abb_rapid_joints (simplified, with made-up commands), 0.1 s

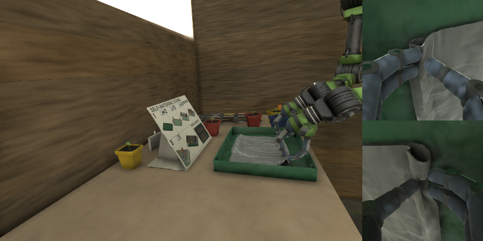R joints -43 -1 88 -57 -61 -106, 494 -1 46, 33 -9 -94, -91 24 -34, 9, tips 0 -13 144, 12 14 145, -12 13 146. L joints 12 -4 92 46 -43 120, 559 245 46, 33 -9 -94, 85 -41 34, 5, tips 0 11 144, 12 -10 145, -12 -12 145. Torso joints 736. Base. Camera 825 952 356, 14 -96 -22, -99 -13 -9
T_ROB_R: MoveAbsJ [-43.0,-0.5,88.4,-56.5,-61.4,-105.7], v10, fine, tool0;
T_ROB_R: g_MoveTo 9.3;
T_ROB_R: Set_thumb [0.0,-12.8,144.4];
T_ROB_R: Set_index [11.5,13.7,145.5];
T_ROB_R: Set_middle [-11.5,13.5,145.6];
T_ROB_L: MoveAbsJ [11.9,-4.2,92.3,45.5,-43.1,120.3], v10, fine, tool0;
T_ROB_L: g_MoveTo 4.6;
T_ROB_L: Set_thumb [0.0,10.7,143.8];
T_ROB_L: Set_index [11.5,-9.8,145.0];
T_ROB_L: Set_middle [-11.5,-12.2,145.5];
Set_torso [736.4];
Set_base [0.0,0.0,0.0];

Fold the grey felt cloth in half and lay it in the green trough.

T_ROB_R: MoveAbsJ [-42.9,-0.8,90.9,-55.5,-62.5,-107.7], v100, fine, tool0;
T_ROB_R: g_MoveTo 44.9;
T_ROB_R: Set_thumb [0.0,-30.7,145.5];
T_ROB_R: Set_index [11.5,29.6,146.6];
T_ROB_R: Set_middle [-11.5,30.4,146.8];
T_ROB_L: MoveAbsJ [11.9,-4.4,93.9,44.5,-44.2,121.8], v80, fine, tool0;
T_ROB_L: g_MoveTo 43.7;
T_ROB_L: Set_thumb [0.0,31.1,145.4];
T_ROB_L: Set_index [11.5,-29.7,146.2];
T_ROB_L: Set_middle [-11.5,-30.1,146.7];
Set_base [0.1,0.1,0.0];
